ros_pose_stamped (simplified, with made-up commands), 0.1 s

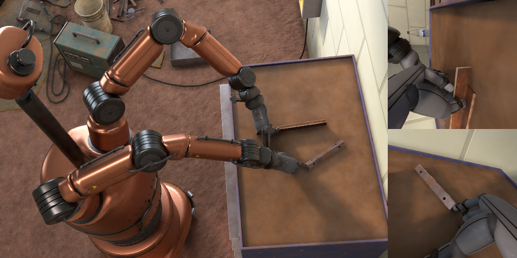R 642 228 12, 8 49 -87, 98 -20 -3, 60, tips 13 -11 103, 13 88 104, 5 36 62, -8 34 56. L 551 311 15, 55 12 -83, -30 95 -6, 0, tips 12 -32 104, 18 -43 105, 4 -43 104, -11 -38 101. Camera 736 -409 1518, -26 39 -88, 93 34 -13
right_pose: {position: {x: 0.6422, y: 0.2283, z: 0.0121}, orientation: {x: -0.751, y: -0.607, z: -0.191, w: 0.174}}
right_gripper: {position: 0.0601}
right_thumb: {thumb_x: 0.0128, thumb_y: -0.0106, thumb_z: 0.1031}
right_index: {index_x: 0.0129, index_y: 0.0879, index_z: 0.1042}
right_middle: {middle_x: 0.0051, middle_y: 0.0363, middle_z: 0.0622}
right_ring: {ring_x: -0.0085, ring_y: 0.0339, ring_z: 0.0555}
left_pose: {position: {x: 0.5506, y: 0.3112, z: 0.0147}, orientation: {x: -0.153, y: 0.944, z: 0.015, w: 0.292}}
left_gripper: {position: 0.0000}
left_thumb: {thumb_x: 0.0125, thumb_y: -0.0318, thumb_z: 0.1039}
left_index: {index_x: 0.0179, index_y: -0.0430, index_z: 0.1055}
left_middle: {middle_x: 0.0041, middle_y: -0.0433, middle_z: 0.1036}
left_ring: {ring_x: -0.0108, ring_y: -0.0382, ring_z: 0.1014}

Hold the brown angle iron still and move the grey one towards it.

right_pose: {position: {x: 0.6524, y: 0.2397, z: 0.0117}, orientation: {x: -0.752, y: -0.606, z: -0.192, w: 0.175}}
right_gripper: {position: 0.0605}
right_thumb: {thumb_x: 0.0129, thumb_y: -0.0106, thumb_z: 0.1031}
right_index: {index_x: 0.0133, index_y: 0.0888, index_z: 0.1042}
right_middle: {middle_x: 0.0051, middle_y: 0.0361, middle_z: 0.0627}
right_ring: {ring_x: -0.0085, ring_y: 0.0339, ring_z: 0.0554}
left_pose: {position: {x: 0.5507, y: 0.3120, z: 0.0074}, orientation: {x: -0.154, y: 0.945, z: 0.014, w: 0.287}}
left_thumb: {thumb_x: 0.0174, thumb_y: -0.0417, thumb_z: 0.1009}
left_index: {index_x: 0.0171, index_y: -0.0362, index_z: 0.1028}
left_middle: {middle_x: 0.0042, middle_y: -0.0413, middle_z: 0.1018}
left_ring: {ring_x: -0.0103, ring_y: -0.0366, ring_z: 0.1007}
